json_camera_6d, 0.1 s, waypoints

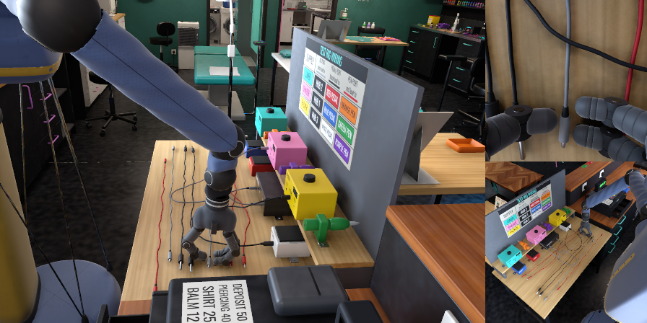R -90 269 1052, -14 89 43, 99 12 7, 15, tips 0 -20 158, 15 18 160, -15 18 160. Base. Camera 1501, 5 -90 -43
{"arm": {"position": [-0.090, 0.269, 1.052], "rotation": [-0.014, -0.436, 0.900, 0.991, 0.116, 0.072], "gripper": 0.015, "thumb": [0.000, -0.020, 0.158], "index": [0.015, 0.018, 0.160], "middle": [-0.015, 0.018, 0.160]}, "base": [0.000, 0.000, 0.000]}

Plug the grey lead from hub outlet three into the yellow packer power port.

{"arm": {"position": [-0.090, 0.268, 1.052], "rotation": [-0.015, -0.436, 0.900, 0.991, 0.116, 0.072], "gripper": 0.016, "thumb": [0.000, -0.020, 0.158], "index": [0.015, 0.018, 0.160], "middle": [-0.015, 0.018, 0.160]}, "base": [0.000, 0.000, 0.001]}
